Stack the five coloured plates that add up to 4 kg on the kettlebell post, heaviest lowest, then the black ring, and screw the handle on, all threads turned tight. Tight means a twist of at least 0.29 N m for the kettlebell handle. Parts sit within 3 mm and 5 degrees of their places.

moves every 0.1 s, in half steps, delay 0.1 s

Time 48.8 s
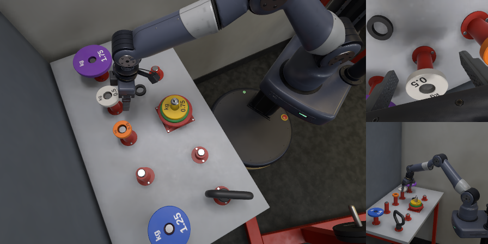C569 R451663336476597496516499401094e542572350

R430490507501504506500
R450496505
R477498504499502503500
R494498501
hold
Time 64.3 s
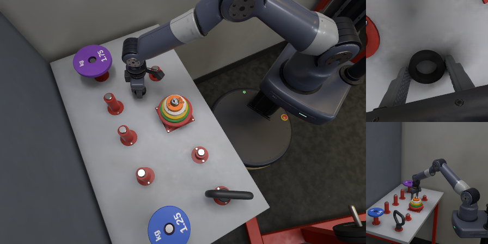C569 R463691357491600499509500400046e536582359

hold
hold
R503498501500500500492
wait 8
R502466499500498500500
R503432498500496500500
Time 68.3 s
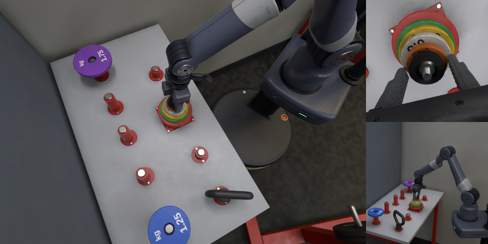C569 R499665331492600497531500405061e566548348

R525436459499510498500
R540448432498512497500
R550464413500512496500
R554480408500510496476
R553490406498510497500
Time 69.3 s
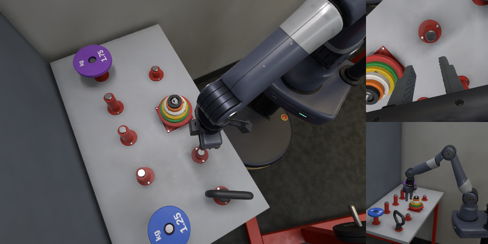C569 R522650288497600498511499401037e581543331

R551500407500510496500
R553500406501510497500
R551500412501512497500
R546500419501512497500
R536502434501510497500
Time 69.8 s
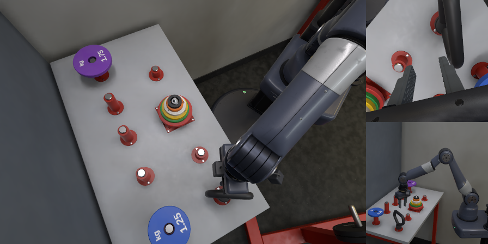C569 R537651263499600500500500400037e584548318

R526502453499506498500
R513502479
hold
R501498502500502500500
hold
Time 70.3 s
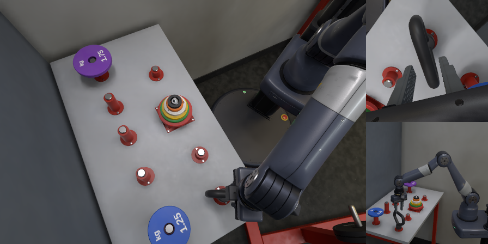C569 R541651254500600500496500400037e585550314

hold
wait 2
R500498504
R498498505
hold
hold
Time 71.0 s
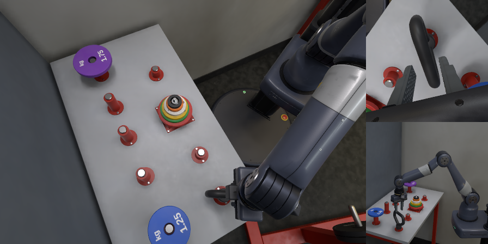C569 R541651254500600500495500400037e584550314

hold
R501516502
R499532503
R499534503
R499530503
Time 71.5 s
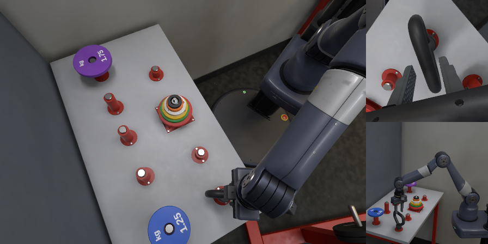C569 R541657254500600500495500400037e583552312

R501526502
R501522502
R501510502
hold
hold
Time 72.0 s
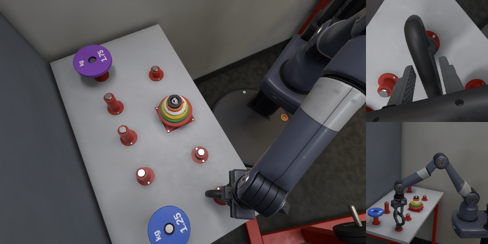C569 R541661254500600500495500400037e582554311

R501498502500500500473
hold
hold
hold
hold
hold
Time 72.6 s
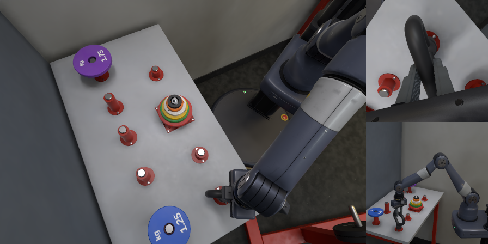C569 R541661254500600500495500400021e582554311

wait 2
R499474503
R499450503
R496448509498496501500
R491458521498492501500
R480464541500484500500
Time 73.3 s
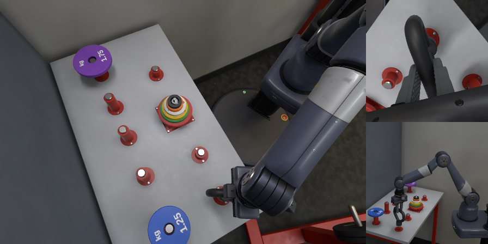C569 R540652256500600500498500400021e584550315

R468468562500474500500
R462472572500468500500
R460470575500464500500
R459470578500464500500
R460470575501466502500
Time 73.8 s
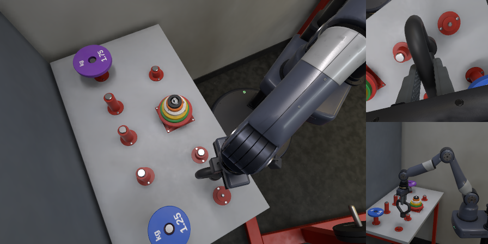C569 R530645275501600500528499404021e583544326

R458470576501466502500
R459470578500464500500
R461470577500464500500
R461470577501466502500
R461470577501466502500
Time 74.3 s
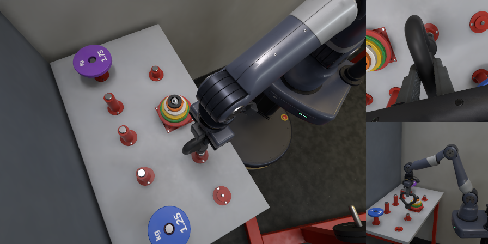C569 R518638296500600500558500419021e582540337

R461472577500464500500
R460472573500466500500
R458472576501466502500
R458472576501464502500
R461474577503464501500
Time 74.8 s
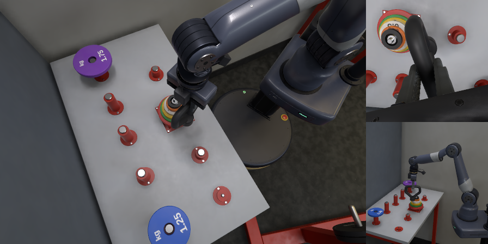C569 R507631316500600500582500443021e580539345

R463482573500468500500
R468488562500472500500
R477498545501478502500
R487508526501484502500
R495508512
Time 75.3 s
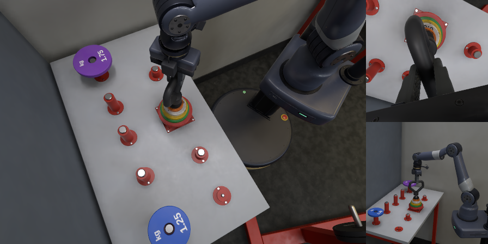C569 R499630331500600500593500464021e576541350

hold
hold
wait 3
R502496499
R503496498
hold
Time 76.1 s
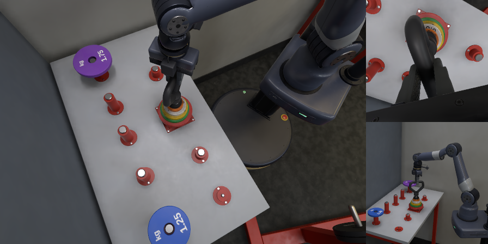C569 R499630331500600500594500465021e576541350

hold
R501496502
hold
R502500503
R502504503
R502506503
R503506501
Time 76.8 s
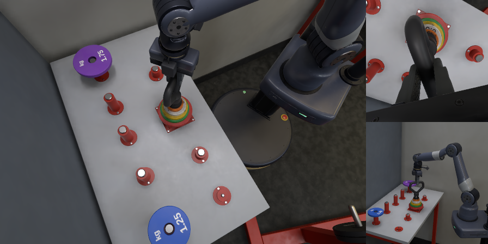C569 R499632332500600500594500465021e576541350

R503508501
R501508502
R501504502
hold
hold
R503498501500526500500
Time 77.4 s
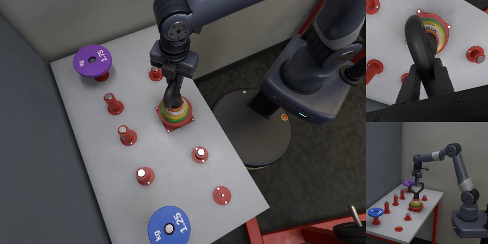C569 R499634331500600500594500465021e575541350

R503498501500558500500
R503498501499582498500
R503498501499598498500
R503498501499606498500
R503498501499608498500
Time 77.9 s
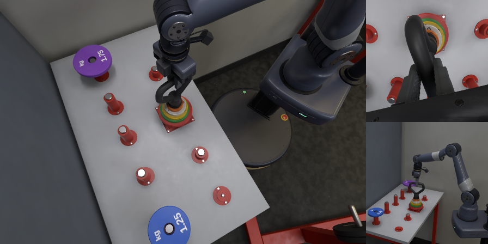C569 R499634331500600500550500414021e575541350

R501498502499608498500
R501498502500606500500
R501498502498606501500
R501498502498608501500
R502498503500608500500
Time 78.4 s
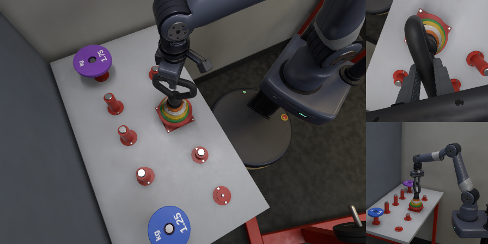C569 R499634331500600500452500412021e575541350

R502498503500606500500
R502498503500598500500
R502500503500582500510
R502498503498548501500
R503494501
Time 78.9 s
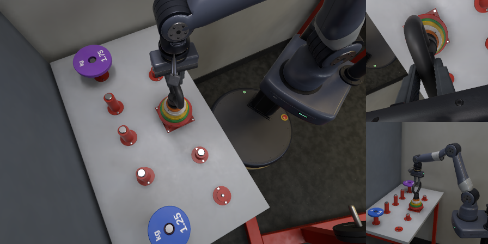C569 R499634332500600500402500481031e575541350

R502482499
R500470500
R494466501502500499500
R485472502502500499468
R463484504
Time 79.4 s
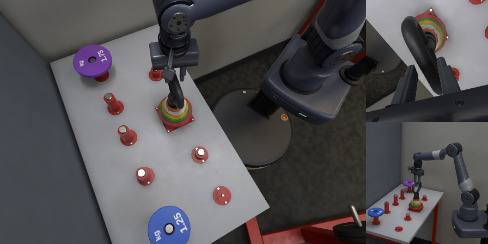C569 R498628332500600500401500484031e576541350

R445496512
R452516517
R474530524
R500532532500500500500
R523526537
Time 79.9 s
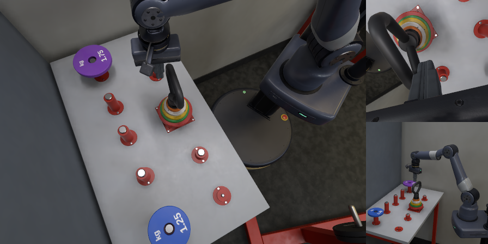C569 R488631336501600500401501484000e568546351

R551514538
R574504530
R590502500500502500500
R590500464
R560498427
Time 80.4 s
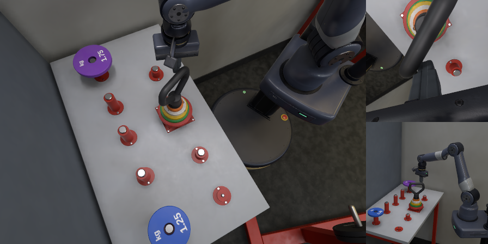C569 R505634341500600500401500485000e583537353

R520498409
R475500411
R438500430
R413500471499502498500
R404500513
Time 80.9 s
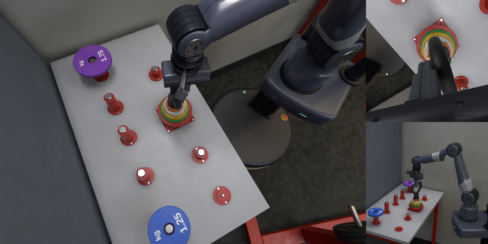C569 R502634320501600501401501485000e573543345

R423500559
R459500587
R505500598499502503500
R548500585
R580498549
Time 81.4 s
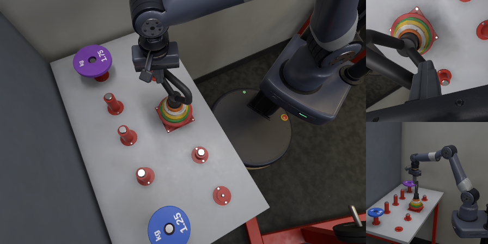C569 R491634338501600500401501486000e570544353

R597498510
R591498465502500499500
R563500428502502499500
R518500410
R477500410
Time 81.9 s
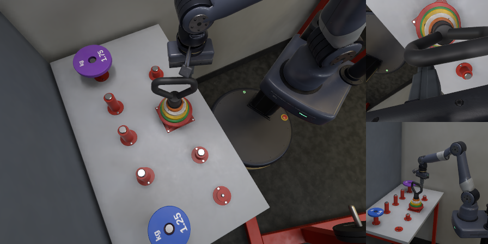C569 R511634332500600501401500487000e583537350

R436500431
R412500469
R408500515498502501500
R422500557
R461500586
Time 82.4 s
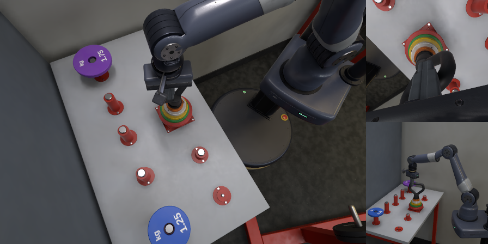C569 R492635324501600501401501488000e567547346

R502500598
R548498581
R581498555500502500500
R594498509
R592500467
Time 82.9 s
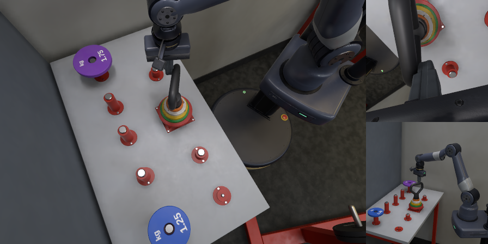C569 R500635343500600500401500489000e578539354

R562500426
R523500407
R475500411500502500500
R438500430
R411500468
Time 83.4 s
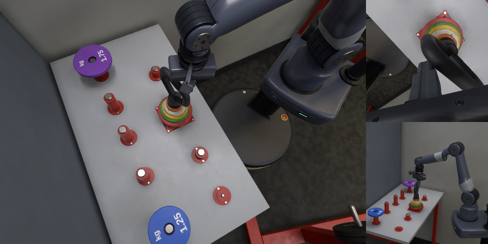C569 R506635323500600501401500490000e577541346

R406500512
R423500559
R455500587500502500500
R504500594
R546500586
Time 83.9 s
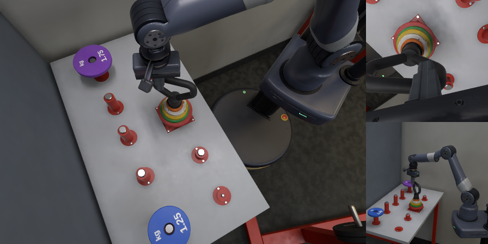C569 R488635333501600500400501491000e567546351

R580498553
R596498512500502500500
R588498464
R566500429
R526500416
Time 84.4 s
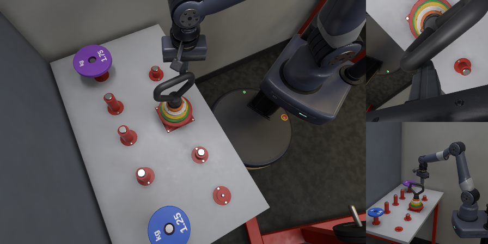C569 R509635337500600500400500492000e583537352

R493500419
R475500439
R472496463
R488476486
R503456505498502501536
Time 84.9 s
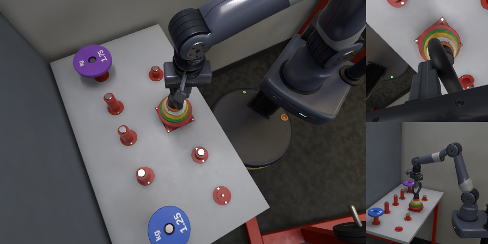C569 R506635321501600501400501492000e579540347

R497456527
R481474540500500500500
R466490546
R462500542
R476502527
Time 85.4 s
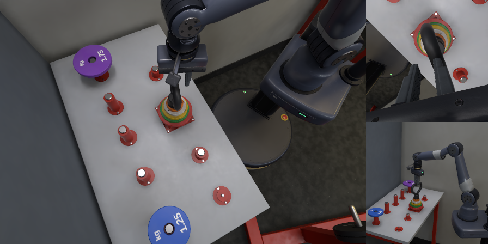C569 R502627330501600500400501492031e578540350

hold
hold
hold
R499514498500490500500
R498530497500482500494
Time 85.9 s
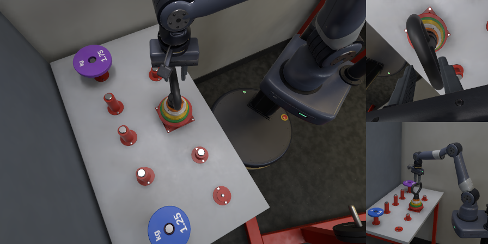C569 R499628332500600500400500491036e576540350

R500534496500488500500
R502528499
R501516502
hold
hold
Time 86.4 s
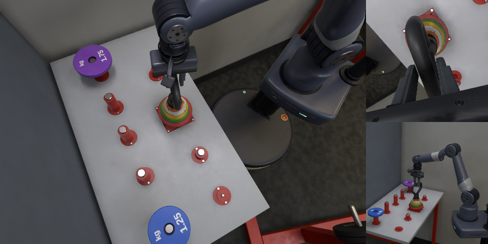C569 R499635331501600500401501484030e574542350

R503498501500500500479
R503500501
hold
hold
R500500500500502500500
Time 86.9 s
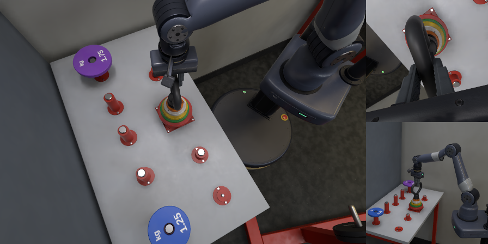C569 R499635331501600500401501484021e574542350

R500500500500518500500
R500500500500538500500
R500500500500558500500
R500500500500570500500
R500500500500568500500
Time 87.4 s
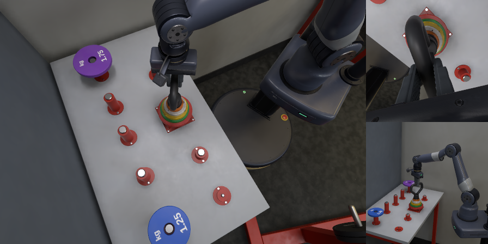C569 R499635331501600500402501518021e574542350

R500500500500562500500
R502500499500552500500
R502500499500538500500
R502500499500522500500
hold
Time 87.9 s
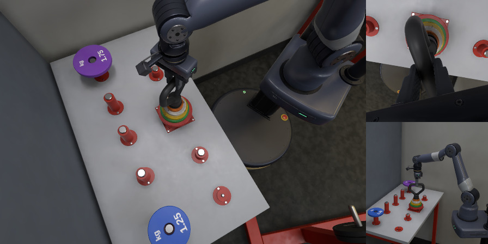C569 R499635331500600500420500560021e574542350

hold
R502500499500504500538
hold
hold
hold
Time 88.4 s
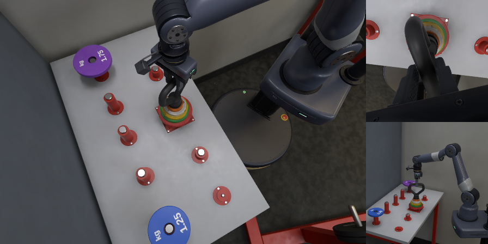C569 R499635331500600500422500562037e574542349

R501498502
hold
R501496502
R501484502
R501468502
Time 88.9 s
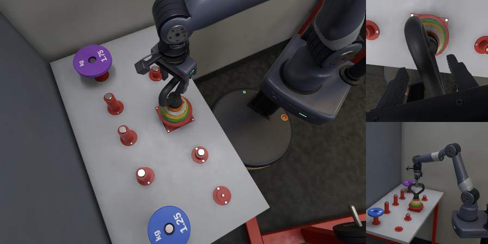C569 R499634331501600500422500562059e575541350

R503446501
R505428502
R521422504
R537426509
R553442514
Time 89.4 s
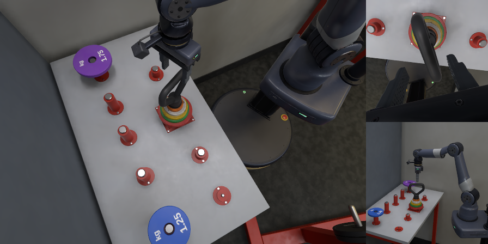C569 R502618332500600500422500562059e583537352

R559464515
R540484510
hold
hold
hold
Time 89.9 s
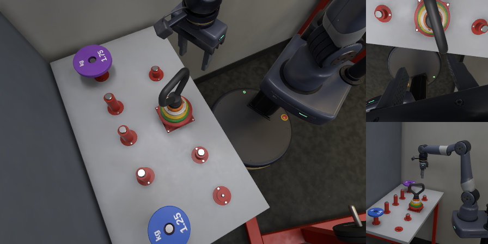C569 R511611334500600500422500562059e592534354

hold
hold
hold
hold
hold
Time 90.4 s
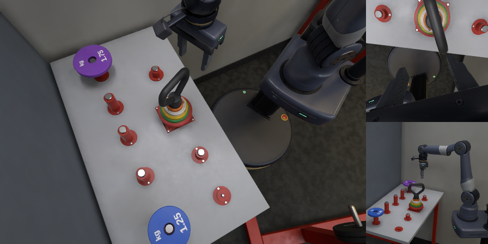C569 R511611334500600500422500562059e592534354

hold
hold
hold
